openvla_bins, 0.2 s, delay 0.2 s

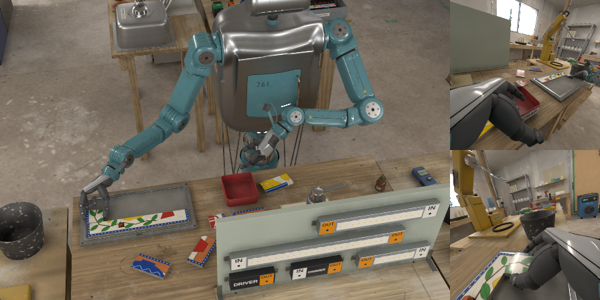R -430 214 1798, 12 96 -24, -98 7 -20, 33, tips 16 15 124, 15 79 126, 6 45 62. L 69 27 1911, -75 43 50, 11 -66 74, 50, tips 15 -2 125, 15 -91 125, 6 -44 74. Base. Camera 1381, -1 -75 -67

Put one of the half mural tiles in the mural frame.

128 126 126 128 128 128 99 128 126 128 128 130 128 128 128 128 164 130 128 129 114 111 132 128 128 128 128 128 128 128 128 128 128 128 128
